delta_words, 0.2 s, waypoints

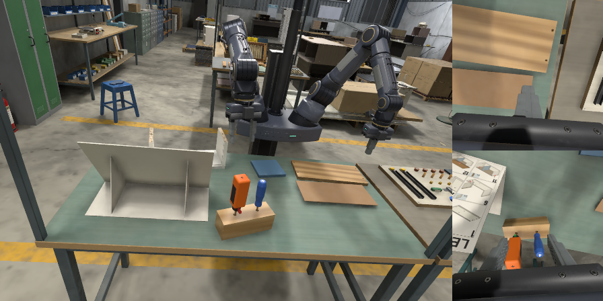R 98 395 789, 8 98 -20, 93 0 38, 64. L 689 501 997, 0 100 0, 100 0 5, 0. Base. Camera 682, 5 49 87, 99 -11 0

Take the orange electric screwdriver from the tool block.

R right 2 down 2 near 4 tipaway 0 L right 2 down 2 near 4 tipaway 0 B545500500
